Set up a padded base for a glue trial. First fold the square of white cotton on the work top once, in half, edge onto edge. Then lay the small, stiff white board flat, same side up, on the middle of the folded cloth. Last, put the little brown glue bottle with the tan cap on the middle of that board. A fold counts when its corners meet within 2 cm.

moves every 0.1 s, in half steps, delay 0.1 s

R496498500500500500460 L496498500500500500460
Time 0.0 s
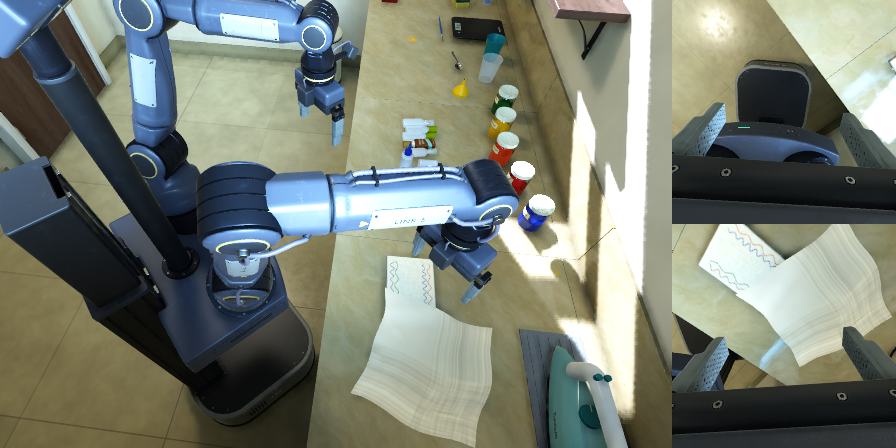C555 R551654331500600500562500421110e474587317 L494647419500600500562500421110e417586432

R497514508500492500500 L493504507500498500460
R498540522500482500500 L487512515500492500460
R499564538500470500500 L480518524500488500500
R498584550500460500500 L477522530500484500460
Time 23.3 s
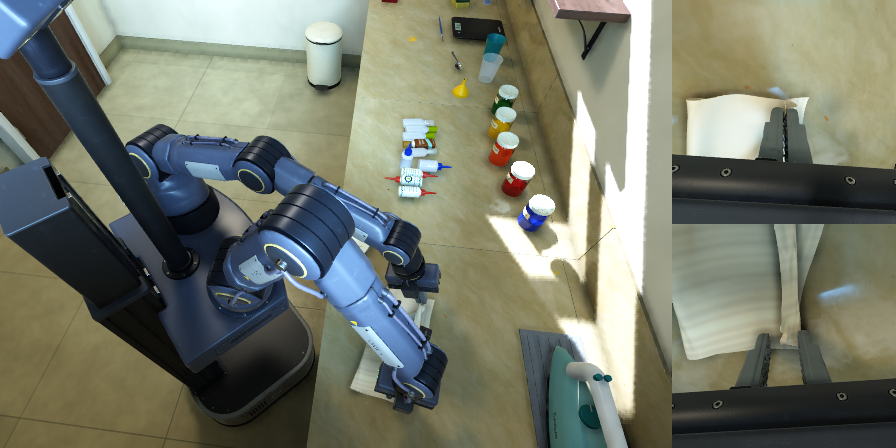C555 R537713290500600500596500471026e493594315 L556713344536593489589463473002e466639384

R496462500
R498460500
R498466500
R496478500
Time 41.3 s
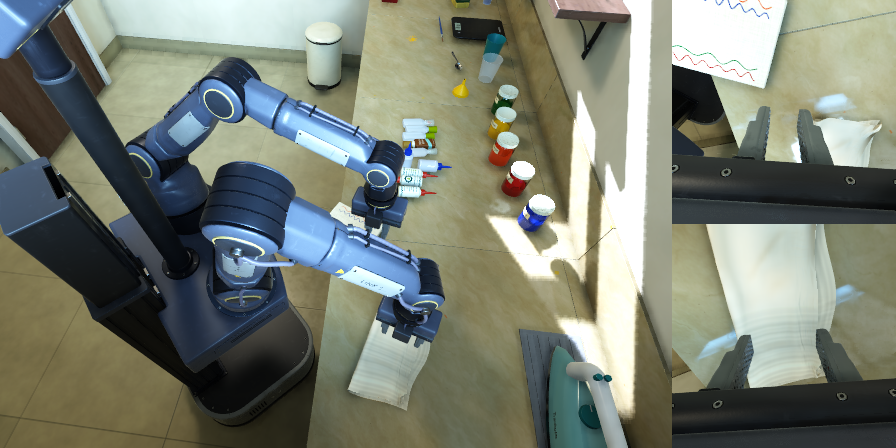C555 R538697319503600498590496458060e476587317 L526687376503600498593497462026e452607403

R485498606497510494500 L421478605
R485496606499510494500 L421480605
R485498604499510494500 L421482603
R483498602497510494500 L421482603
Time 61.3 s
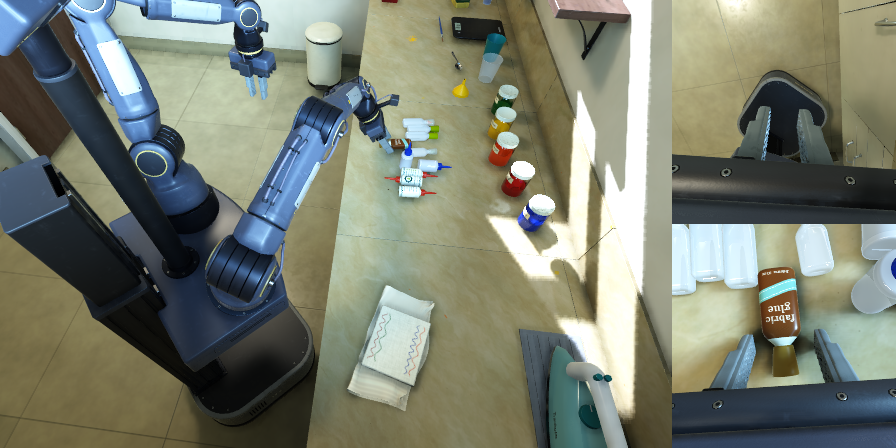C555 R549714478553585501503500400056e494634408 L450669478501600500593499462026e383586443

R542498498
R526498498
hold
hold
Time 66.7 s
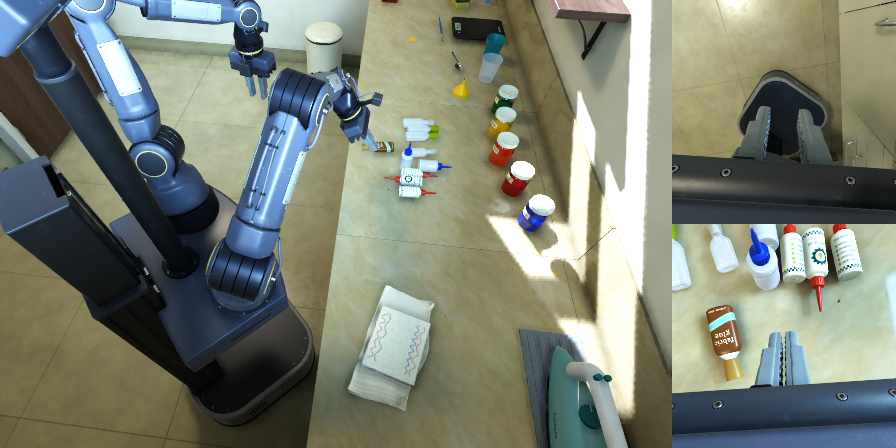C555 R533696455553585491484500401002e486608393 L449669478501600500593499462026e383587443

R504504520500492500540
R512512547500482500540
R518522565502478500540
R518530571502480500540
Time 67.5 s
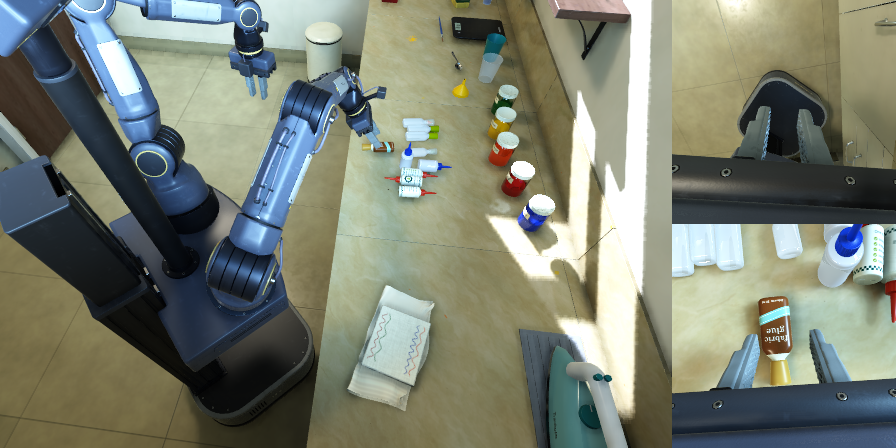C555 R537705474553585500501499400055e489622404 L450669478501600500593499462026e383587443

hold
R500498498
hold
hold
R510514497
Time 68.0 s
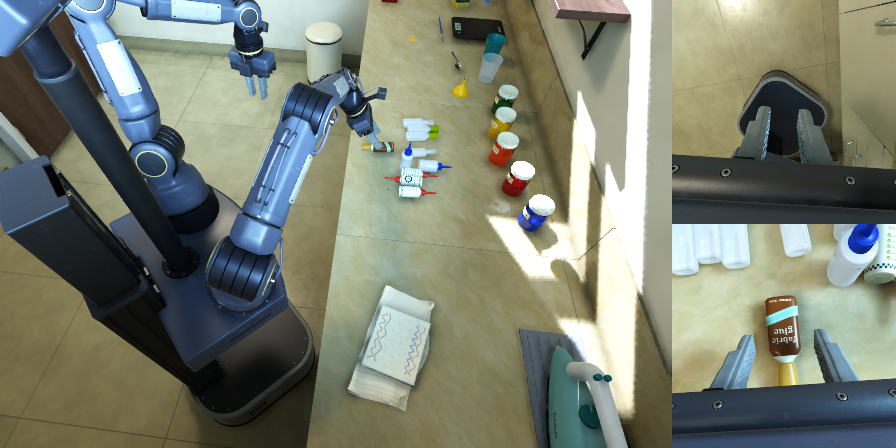C555 R538706475553585501501500400056e489624405 L449669478501600500593499462026e383587443

R522532498
R524540498
R516534499
R506520497
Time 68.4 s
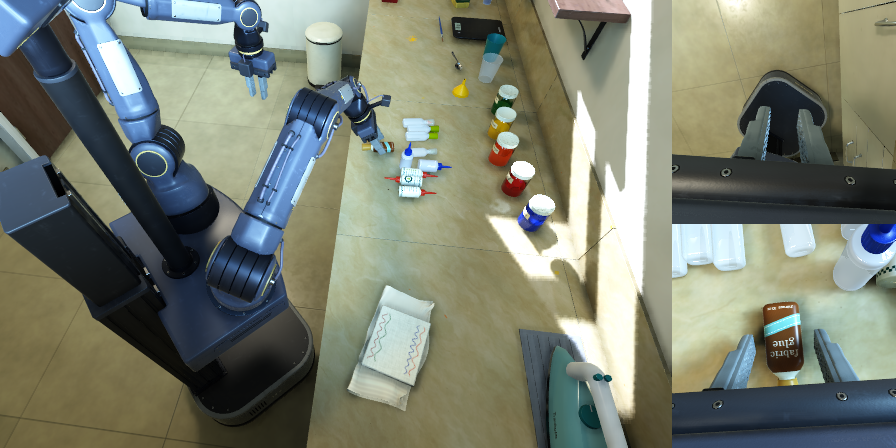C555 R542713475553585500501500400056e491628406 L450669478501600500593499462026e383587443

hold
R500498498
hold
R500498498500500500497
hold
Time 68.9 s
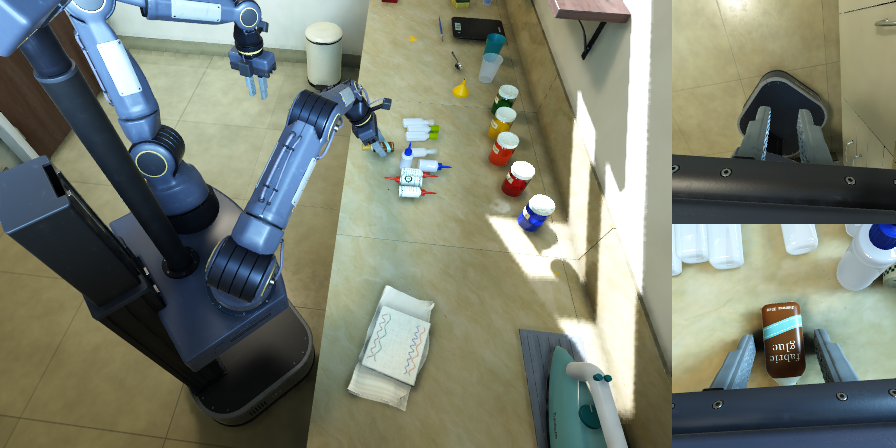C555 R542714475553585501501500400056e491629407 L449669478501600500593499462026e383587443

hold
hold
R500498496500500500497
R500498496500500500497
R500498498500500500497
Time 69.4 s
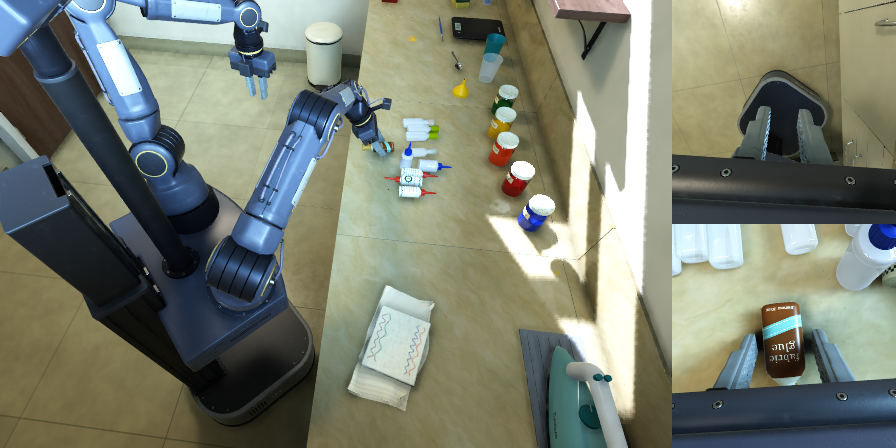C555 R542714475553585500501500400050e491629407 L449669478501600500593499462026e383587443

R500498498500500500497
R498498498500500500497
R500498498500500500497
R500498498500500500497
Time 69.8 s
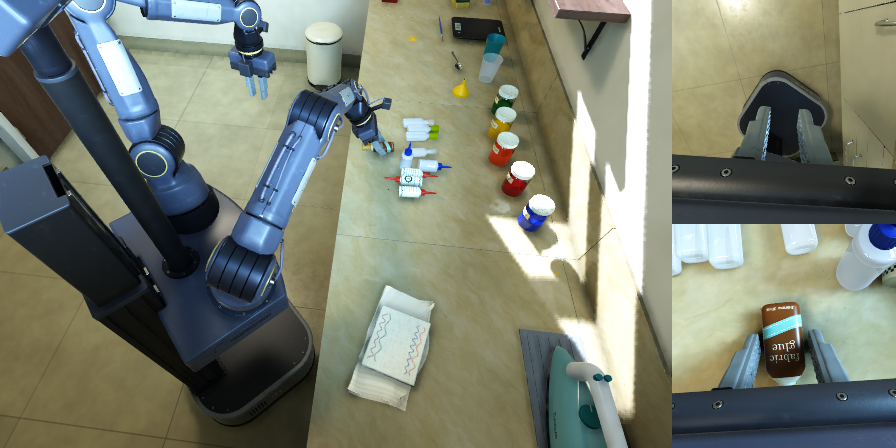C555 R542714475553585500501500400044e491629407 L449669478501600500593499462026e383587443

R500498496502500500497
R500498498502500500497
R500498498500500500497
R498500498500500500497
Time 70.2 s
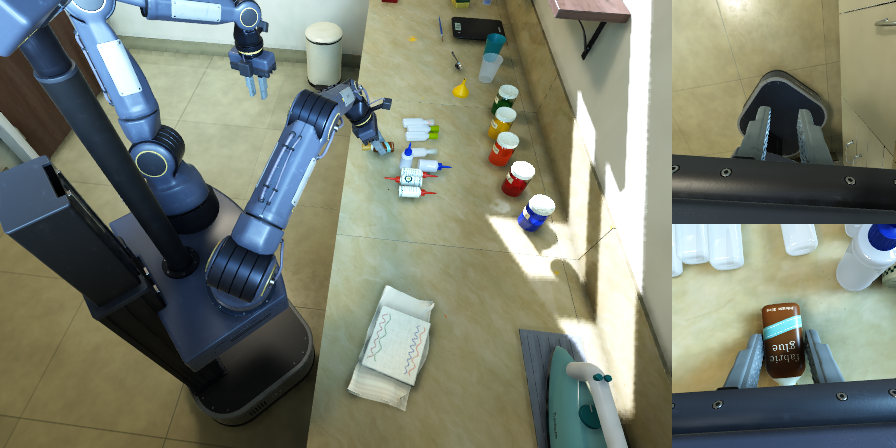C555 R542714475553585501501500400038e491629407 L449669478501600500593499462026e383587443

R500498496500500500497
R500498496500500500497
hold
R500498498500500500497
R500498498
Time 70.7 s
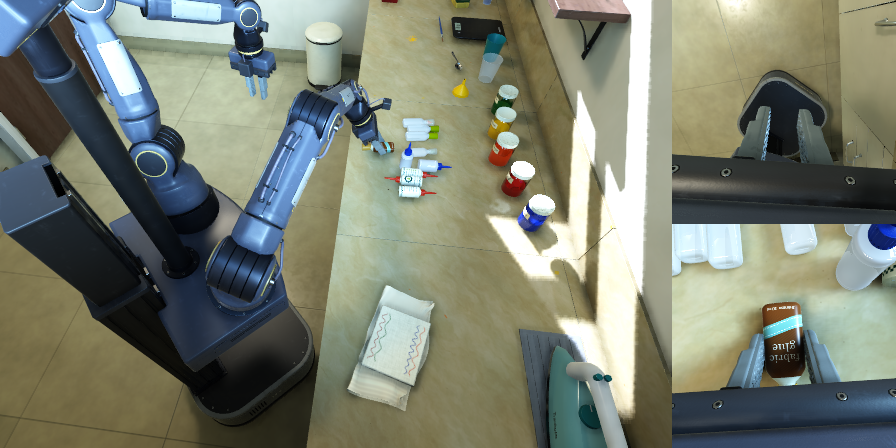C555 R542714475553585500501500400036e491629407 L449669478501600500593499462026e383587443

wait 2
R500472496
R497442492
R486420473
R477416448500502500500
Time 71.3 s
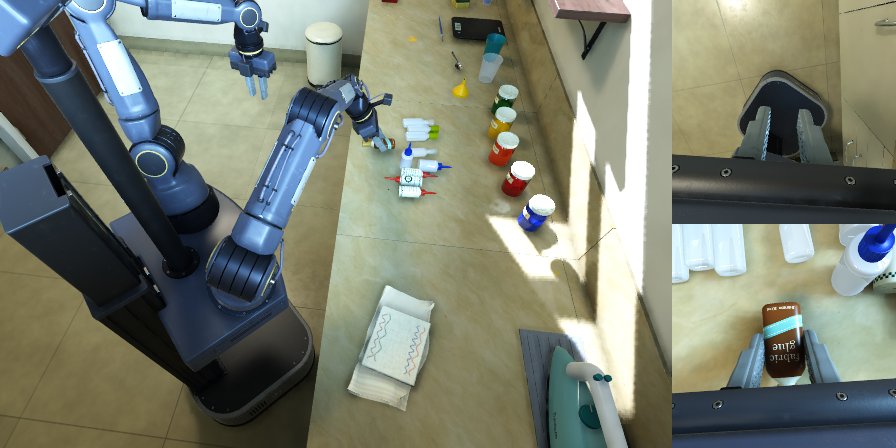C555 R542709474553585500501500400036e491626405 L450669478501600500593499462026e383587443

R479428420500512500500e495422438
R485448399500520500500
R494474386500530500500
R499494380500536500500
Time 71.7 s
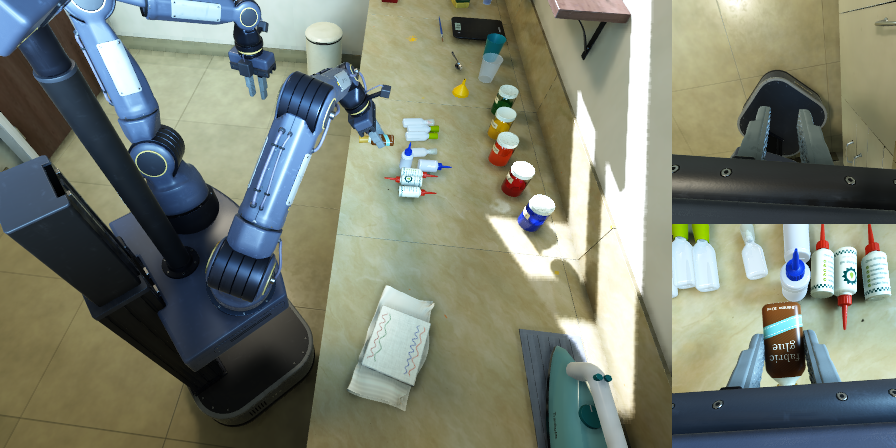C555 R538693459553585497493500400036e489609392 L449669478501600499593499462026e383586443

R503502375500540500500
R503504377500540502500
R501504377498540502500
R501504377498540500500
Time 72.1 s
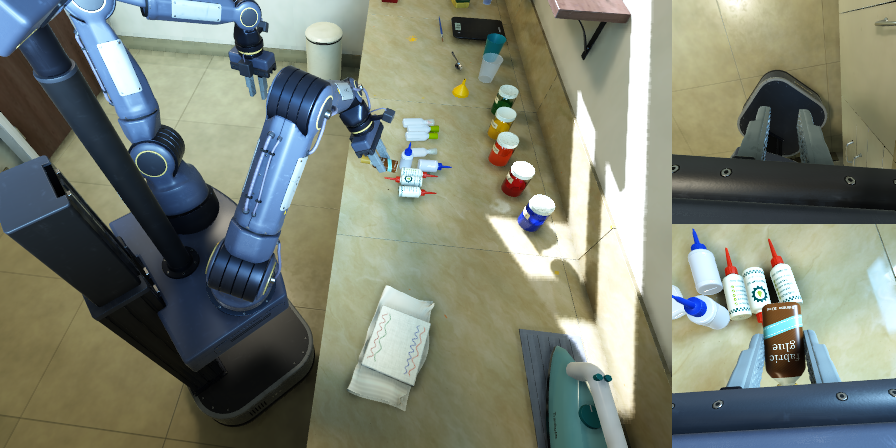C555 R538693432550585483466501406036e487600381 L449669478500600499593499462026e384586443

R501504379500540500500
R499504380500540500500
R499504378498540500500
R499504380498540500500
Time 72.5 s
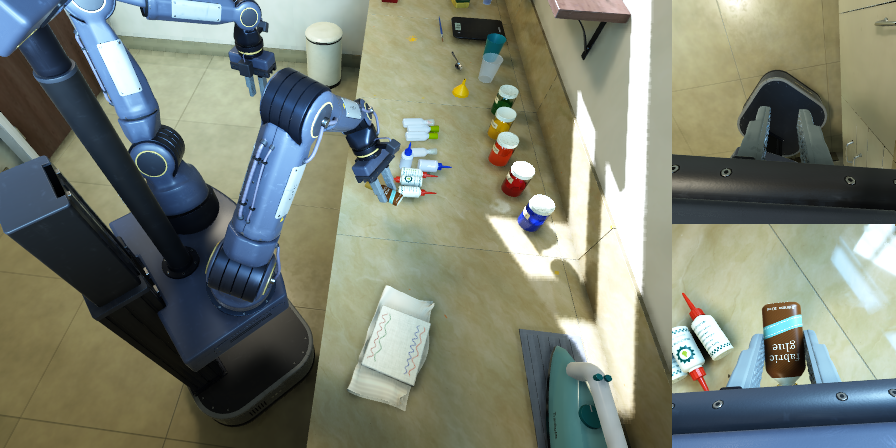C555 R539694406542585468439501421036e487594370 L450669478500600500593499462026e384586443

R499502380500540500500
R500502382500538500500
R499504380500540500500
R500504382498540500500e509494447
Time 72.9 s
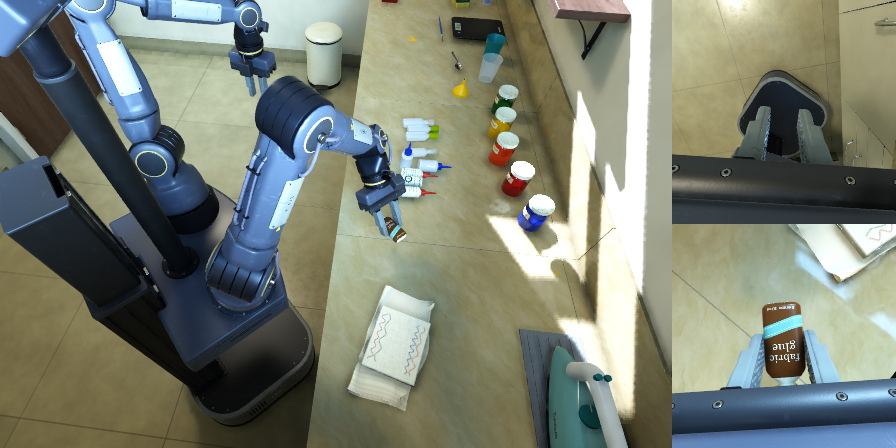C555 R539695379531585457418500442036e488590359 L450669478500600500593499462026e384586443

R498502382498538500500e509496447
R498502382500538500500
R498504384500538500500
R498506382500538500500
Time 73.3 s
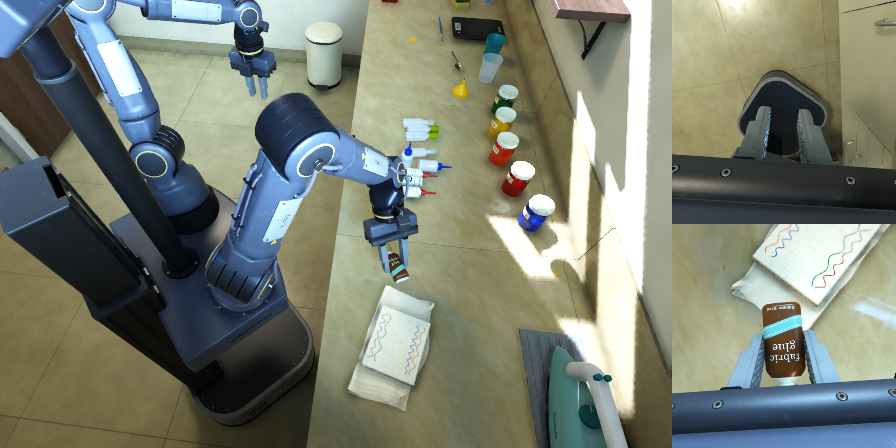C555 R539696353517585450405500469036e489589347 L450669478501600500593499462026e384587443

R498514386500534500500
R498528390498530500500
R498544408498518500500
R497554424500508500500
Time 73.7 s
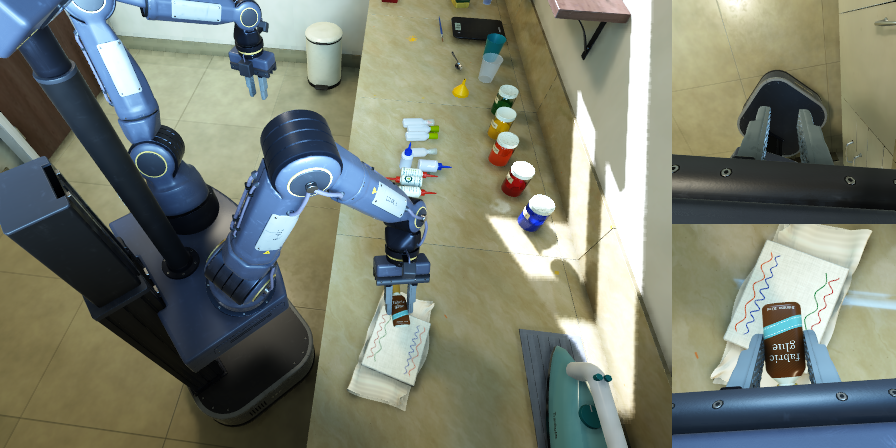C555 R539700328502585447400500495036e491590341 L450669478501600500593499462026e384587443

R497548446
R497534464
R499516484
hold
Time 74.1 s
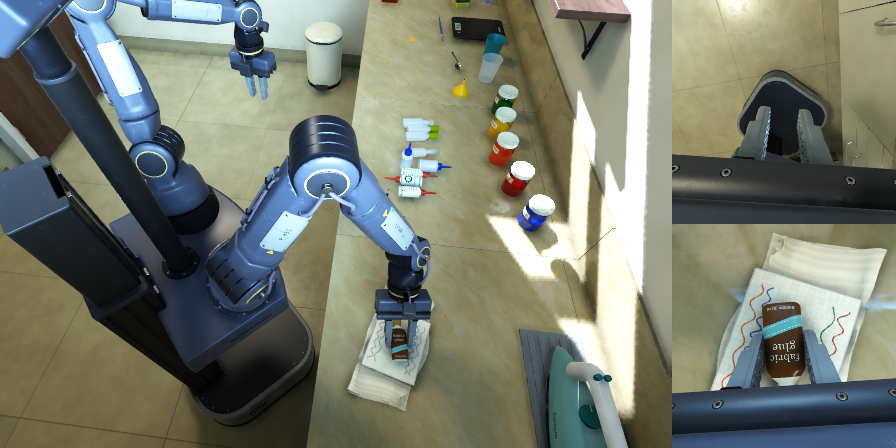C555 R539711315500585447400500499036e499593343 L450669478500600500593499462026e384587443

hold
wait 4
R500500500
hold
hold
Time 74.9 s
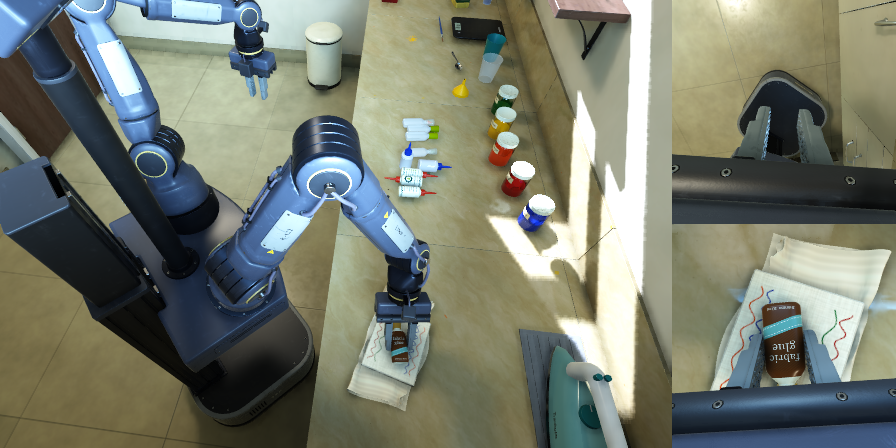C555 R539711315501585447400500498036e499594343 L450669478500600500593499462026e384587443

hold
R498500500500502500518
hold
hold
R498498498
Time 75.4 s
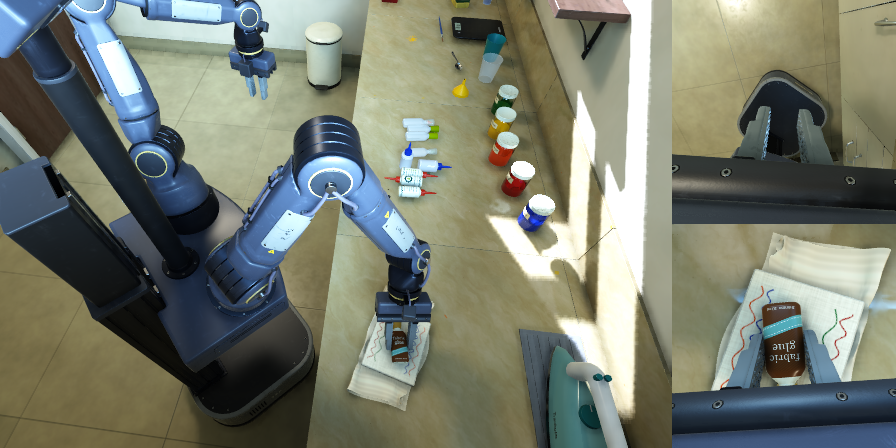C555 R539711315500585447400500499042e499594344 L450669478500600500593499462026e384587443

hold
hold
R498488504
R497468512
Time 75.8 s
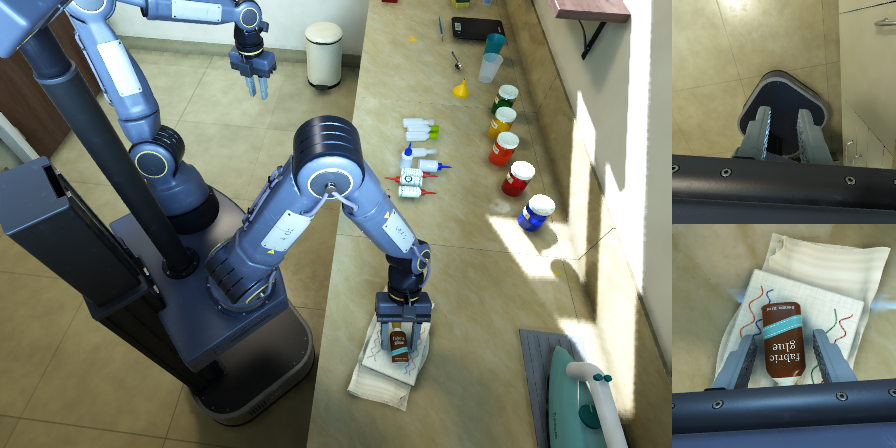C555 R539711315500585447400500499054e499594343 L450669478500600500593499462026e384587443

R498446518
R500426520
R500414520
R498408518
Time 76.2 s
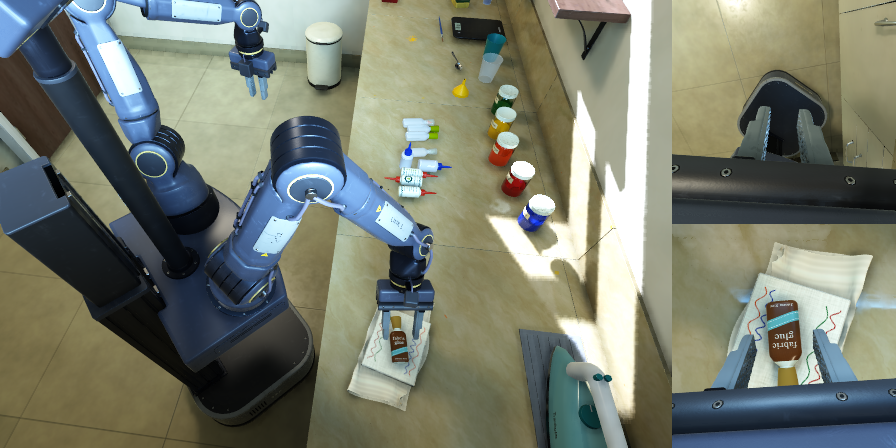C555 R539700319500585447400500499054e491590337 L450669478500600500593499462026e384587443

R497410516
R499410514
R499420512
R499436510
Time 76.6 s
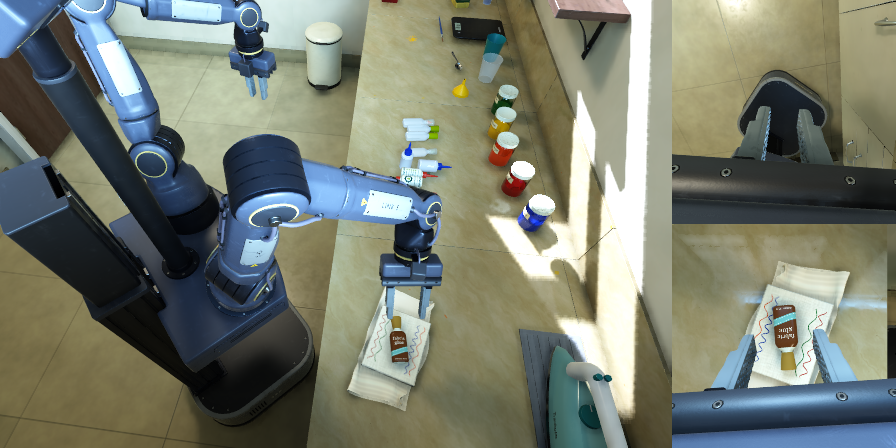C555 R539681323500585447400500499054e480587325 L450669478500600500593499462026e384587443

R499460506
hold
R498496500
hold
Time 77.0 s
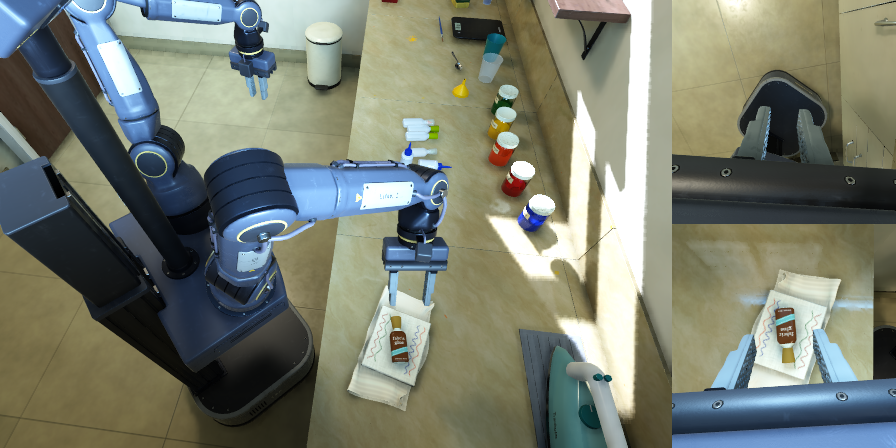C555 R539671324500585447400500499054e477587321 L450669478500600500593499462026e384587443

hold
hold
hold
hold
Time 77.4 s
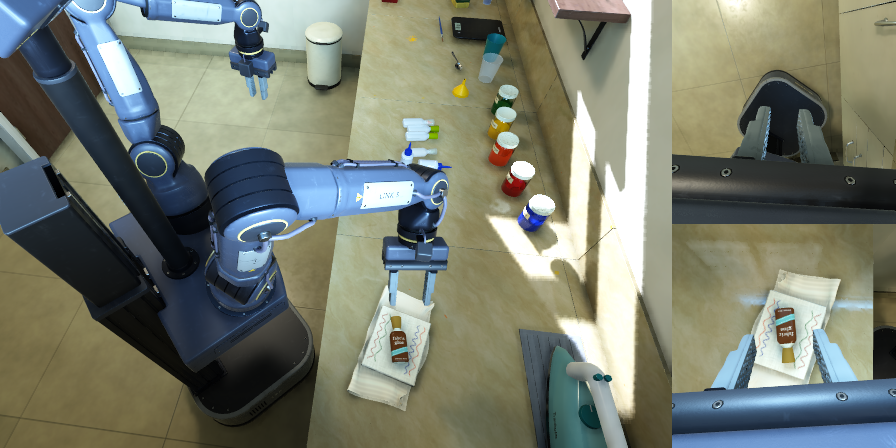C555 R539671324500585447400500499054e477587321 L450669478500600500593499462026e384587443

hold
hold
hold
hold
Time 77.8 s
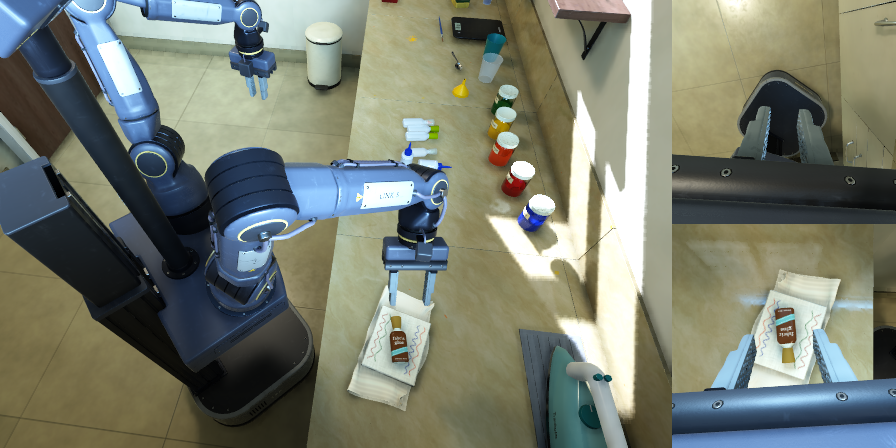C555 R539671324500585447400500499054e477587321 L450669478500600500593499462026e384587443

done
